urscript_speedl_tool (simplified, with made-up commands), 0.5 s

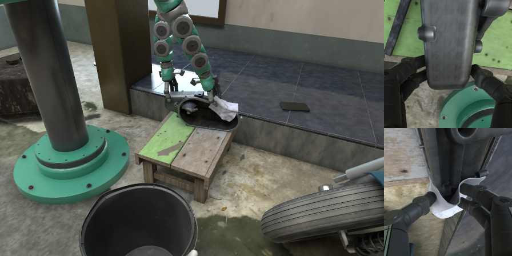R 129 545 1062, 41 89 21, 22 -32 92, 30, tips 0 -25 146, 12 23 147, -12 20 147. L -83 578 1147, 15 98 -11, -25 -7 -97, 54, tips 0 39 145, 12 -33 146, -12 -32 147. Camera 903, 2 55 83, 100 -3 0

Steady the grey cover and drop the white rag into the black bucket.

right: speedl(in_tool([-0.003, 0.005, -0.007, -0.10, 0.12, 0.05]), a=5)
right: rq_move(221)
right: set_thumb([0.000, -0.002, 0.001])
right: set_index([0.000, -0.013, 0.000])
right: set_middle([0.000, -0.016, 0.000])
left: speedl(in_tool([0.000, 0.000, 0.000, 0.00, 0.00, 0.00]), a=5)
left: rq_move(174)
left: set_thumb([0.000, 0.000, 0.000])
left: set_index([0.000, 0.000, 0.000])
left: set_middle([0.000, 0.000, 0.000])
